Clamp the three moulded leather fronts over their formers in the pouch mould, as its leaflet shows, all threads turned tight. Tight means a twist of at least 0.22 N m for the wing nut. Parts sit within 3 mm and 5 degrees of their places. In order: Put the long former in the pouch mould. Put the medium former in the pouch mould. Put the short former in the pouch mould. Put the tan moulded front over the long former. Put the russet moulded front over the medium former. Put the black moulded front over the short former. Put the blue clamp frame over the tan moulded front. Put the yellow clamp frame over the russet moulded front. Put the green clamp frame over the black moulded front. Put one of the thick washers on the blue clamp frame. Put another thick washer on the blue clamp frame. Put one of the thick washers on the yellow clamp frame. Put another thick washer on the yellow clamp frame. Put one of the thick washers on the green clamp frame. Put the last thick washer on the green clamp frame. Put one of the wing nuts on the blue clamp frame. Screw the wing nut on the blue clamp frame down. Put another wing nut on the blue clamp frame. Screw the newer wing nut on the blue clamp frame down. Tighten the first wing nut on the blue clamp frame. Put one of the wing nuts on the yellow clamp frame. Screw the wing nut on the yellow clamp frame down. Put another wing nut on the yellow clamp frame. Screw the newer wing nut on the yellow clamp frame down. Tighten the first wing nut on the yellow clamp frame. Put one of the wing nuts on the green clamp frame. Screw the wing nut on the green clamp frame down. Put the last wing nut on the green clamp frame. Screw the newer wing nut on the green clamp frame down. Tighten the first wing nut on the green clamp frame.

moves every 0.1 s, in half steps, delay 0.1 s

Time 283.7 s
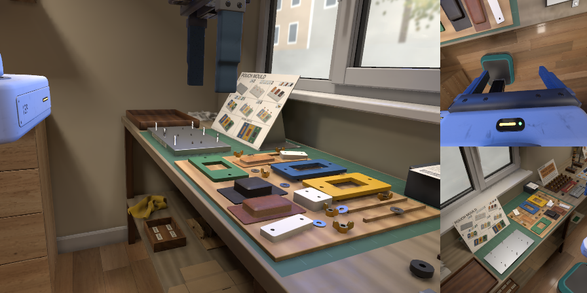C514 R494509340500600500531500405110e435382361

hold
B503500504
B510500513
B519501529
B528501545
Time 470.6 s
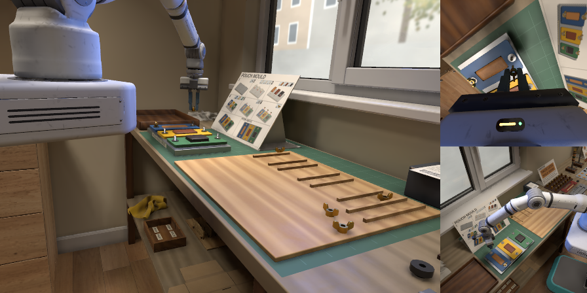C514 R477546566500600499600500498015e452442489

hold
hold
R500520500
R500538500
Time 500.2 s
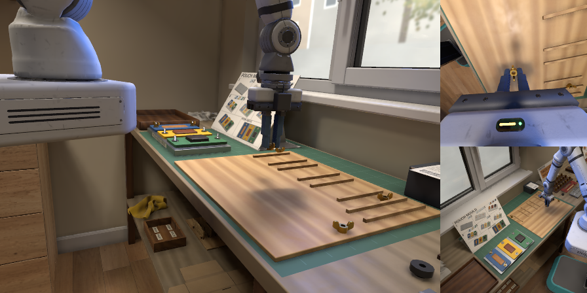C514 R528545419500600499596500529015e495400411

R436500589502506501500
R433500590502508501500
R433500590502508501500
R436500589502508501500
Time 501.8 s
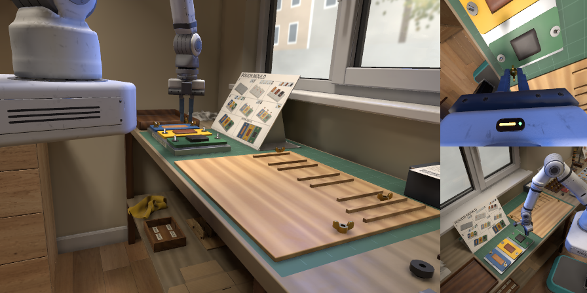C514 R474545494500600499600500506015e458401460

R435500591502508501500
R436500589502506501500
R437500585502506501500
R448502571502506501500
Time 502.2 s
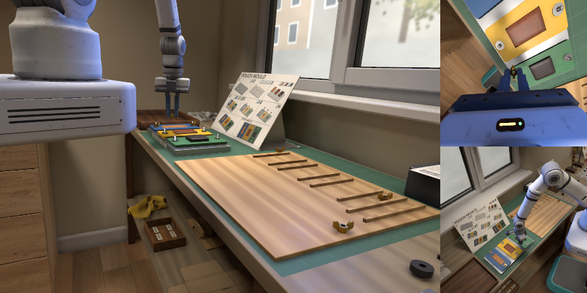C514 R462545511500600499600500501015e448405469

R461504553
R480502530500502500500
hold
hold
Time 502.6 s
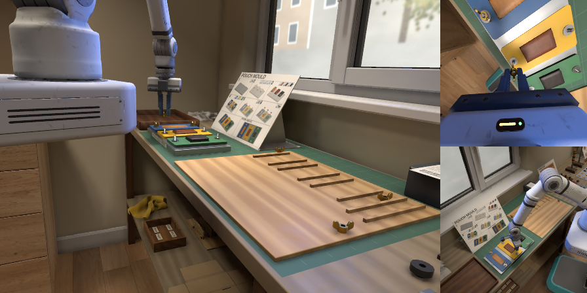C514 R453546523500600499600500498015e442409474

hold
hold
R500520500
R500538500
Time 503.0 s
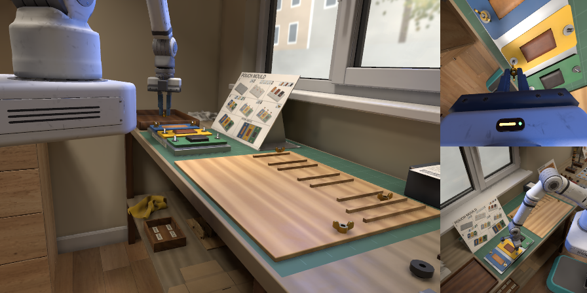C514 R453546523500600499600500498015e442409474

R502548501
R500544503
R500534500
R500524500
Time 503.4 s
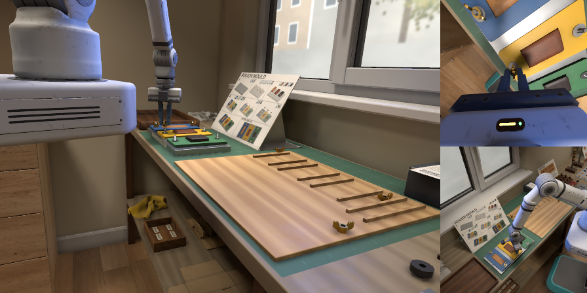C514 R454555523500600499600500498015e443415478

R500520500
R500518500502504501500
R500512500502530501500
R500504500500556500500
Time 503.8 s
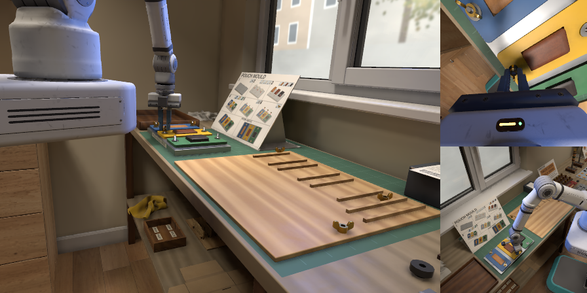C514 R453559523499600500600501495015e443419480

R500504500500570500500
R500504500500568500500
R500504500500544500500
hold
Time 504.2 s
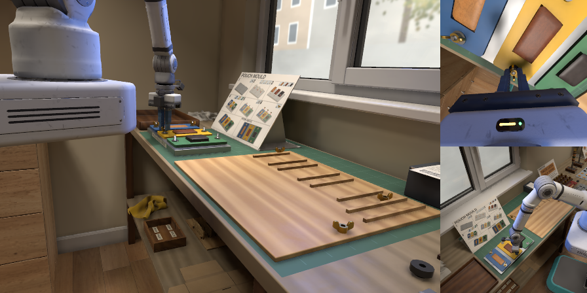C514 R453559523499600500587501451015e443418480

hold
hold
R502504501500500500529
hold
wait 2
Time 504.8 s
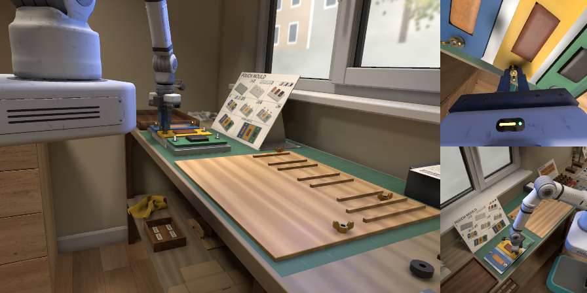C514 R453559523499600500586501448015e443419480

hold
hold
hold
hold
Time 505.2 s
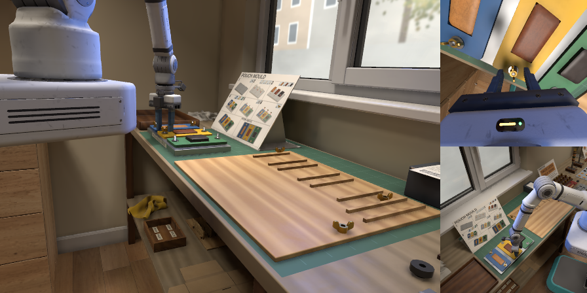C514 R454560523499600500586501448044e444419481

R498496496500490500500
R495492494500474500500
R492488494500462500500
R492488494500458500500
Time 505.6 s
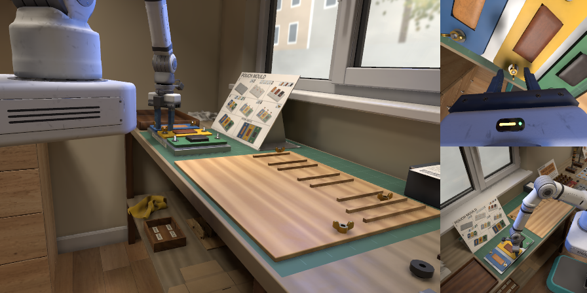C514 R453559522499600500591501459044e443418480

R489490491500458500500
R481494483500460500500
R481498483500470500500
R487500490
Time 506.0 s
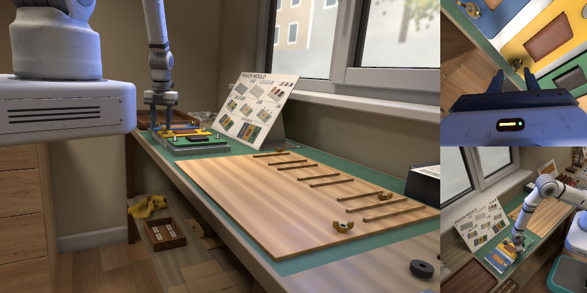C514 R450557520499600500599501487044e441416479

R497500498
hold
hold
R488500496
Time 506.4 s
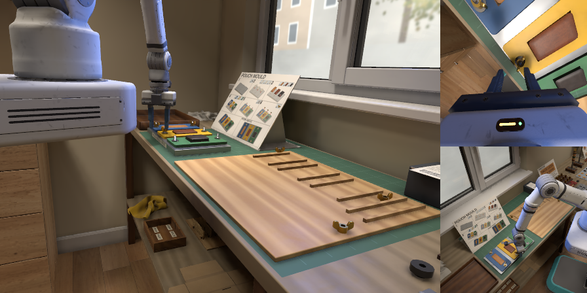C514 R449557519499600500600501490044e441415479

R474500495
R468500506
R473498519
R483500532
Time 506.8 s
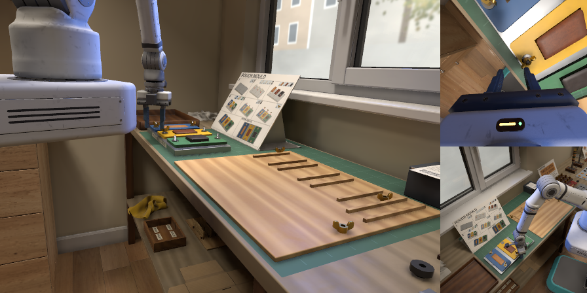C514 R444557519499600500600500490044e438415479

R492500539
R508500539
R517500536
R527500521
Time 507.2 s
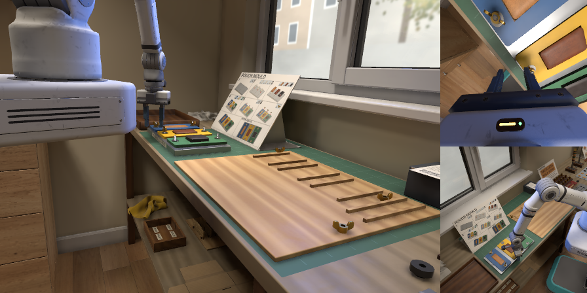C514 R444557527499600500600501490043e436418481

R532500504
R530500490
R527500478
R515500464
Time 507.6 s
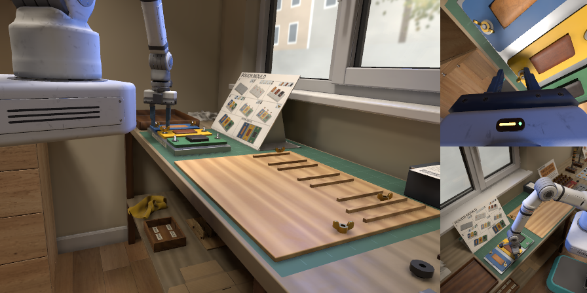C514 R449558528499600500600501490043e440419481

R500500457
R487500457
R477500467498500499500
R471500485
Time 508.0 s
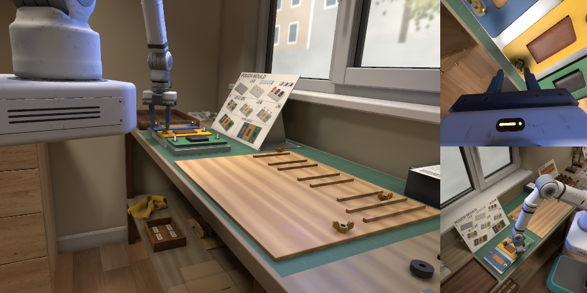C514 R449558520499600500600501490044e441416479

R469500501
R472500516
R480500530
R491500538
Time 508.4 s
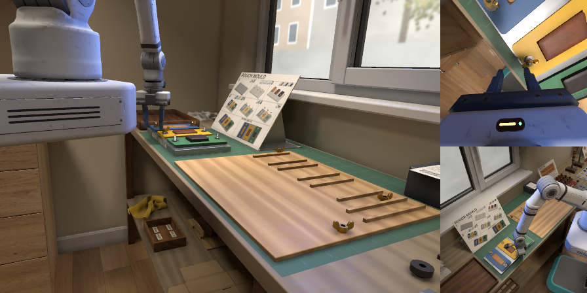C514 R443558521500600500600500490044e437415480

R504500541
R517500536
R526500525
R531500506
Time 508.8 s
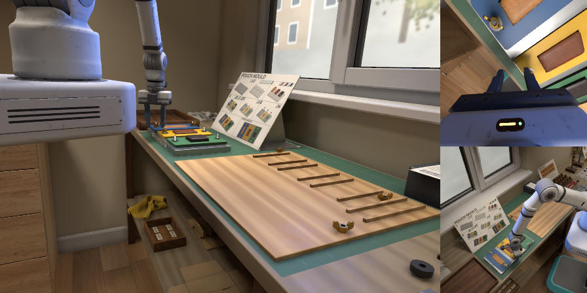C514 R444558528500600499600500490043e437418482

R531500493
R527500478
R518500463
R502500458
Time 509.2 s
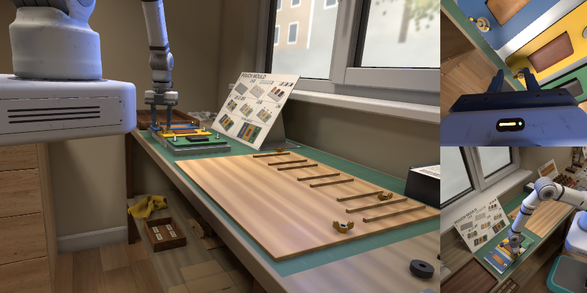C514 R450558526499600500600501490044e441419481

R489500456
R477500467
R472500481
R470500500
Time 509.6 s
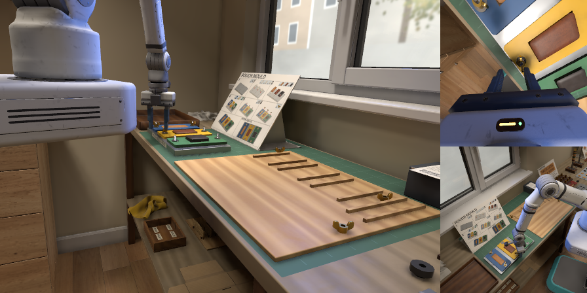C514 R448558519500600500600500490044e440415479

R469500514
R478500528
R488500539
R504500541
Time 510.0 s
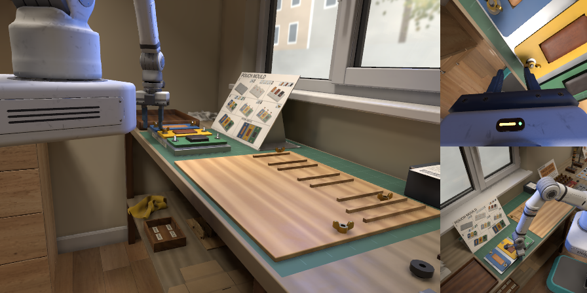C514 R443558521500600500600500490044e436416480

R515500539
R526500525
R531500509
R531498493
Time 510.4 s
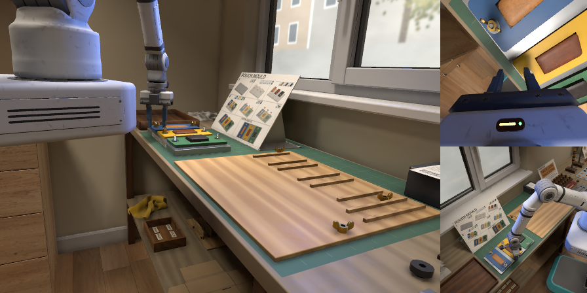C514 R446558528499600499599500490043e438419482

R527500481
R519500466
R505500458
R490500457
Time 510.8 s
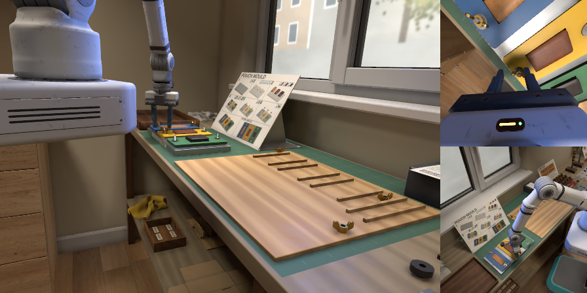C514 R451558526499600500600501490043e441418481

R480500464
R472500481
R468500496
R469500514
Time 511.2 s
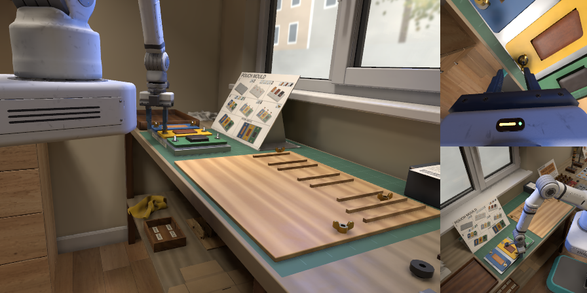C514 R447558519500600500600500490044e439415479

R476500527
R489500537
R501500541
R515500539
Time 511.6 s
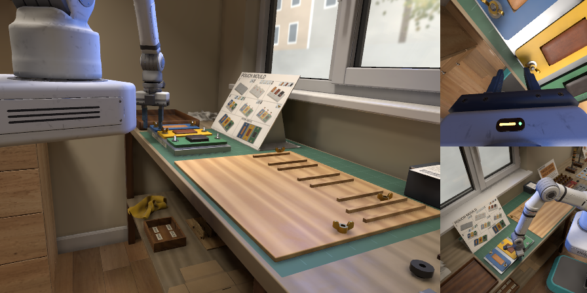C514 R443558524500600499600500490044e436417481

R524500528
R531500509
R532498494
R527500481
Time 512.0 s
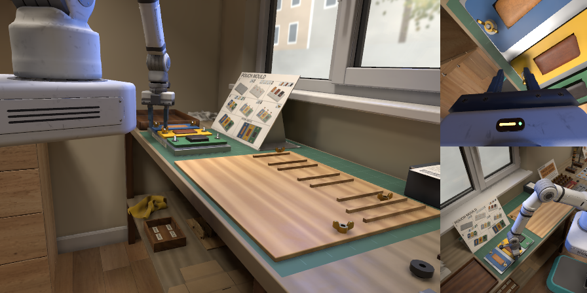C514 R447559528499600499600501490043e439420482

R520500467
R506500459
R493500457
R492500471
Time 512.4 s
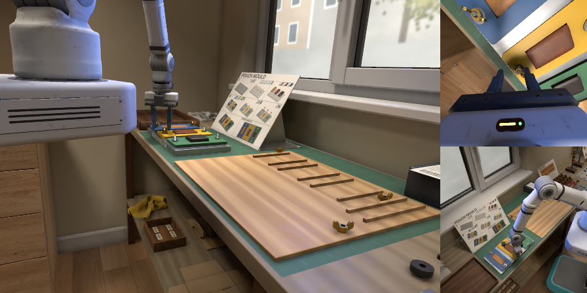C514 R451559524499600500600501490044e441418480

hold
hold
hold
R506476489500502500482
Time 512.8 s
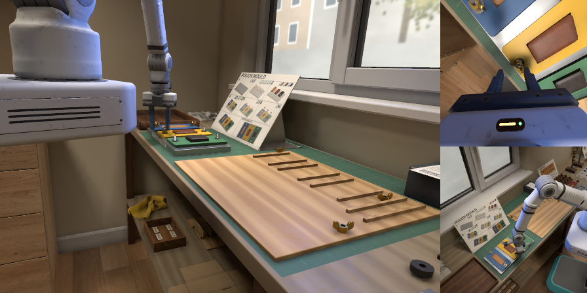C514 R450559520500600500600500490044e441416480

R517456475500504500500
R536462447500512500500
R554484423500520500500
R564498411500524500500
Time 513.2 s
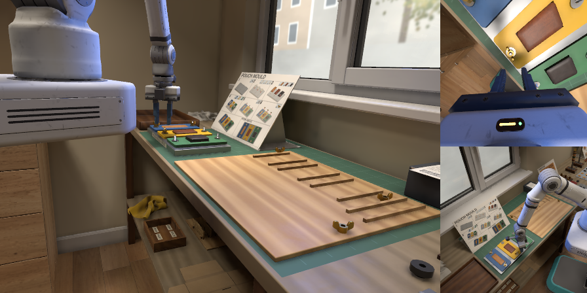C514 R455552512500600500599500484028e443410475

R565498406500526500500
R563500405500526500500
R564500408498526499500
R565500409498526499500
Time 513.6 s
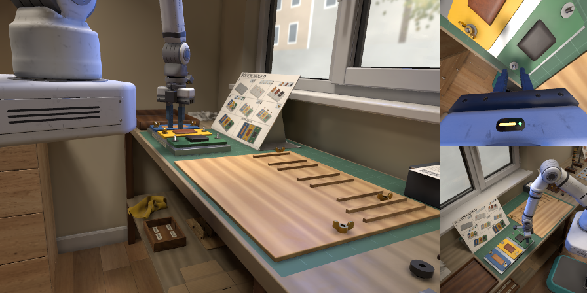C514 R468552493499600501594501466026e454405467

R564500408500526500500
R565500406500524500500
R565500406498524499500
R564500408498526499500
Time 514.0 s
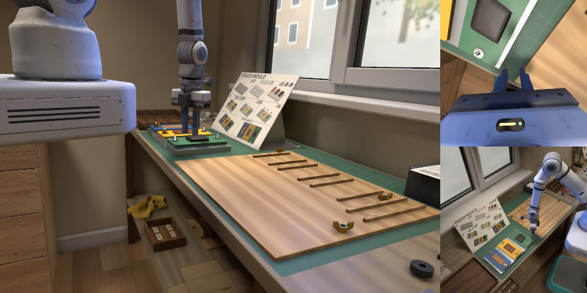C514 R482552473499600501586501450026e467403457

R564500408500526500500
R564500408500524500500
R567500407498524499500
R564500408498526499500
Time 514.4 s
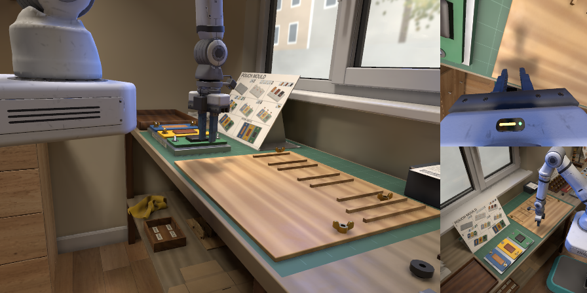C514 R495552454499600501576501435026e480402445

R564500408500526500500
R565498406500526500500
R565500406498524499500
R565500406498524499500
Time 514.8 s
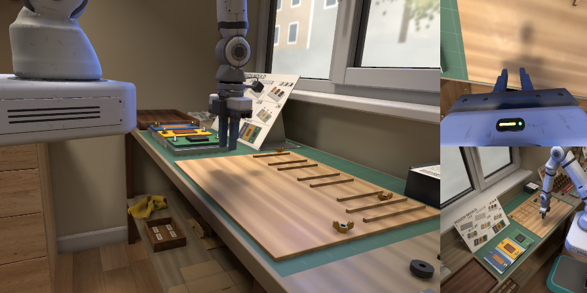C514 R508552434499600501562501421026e490402429

R567500407499526502500
R567500407499526502500
R567500407498524499500
R564500408498524499500
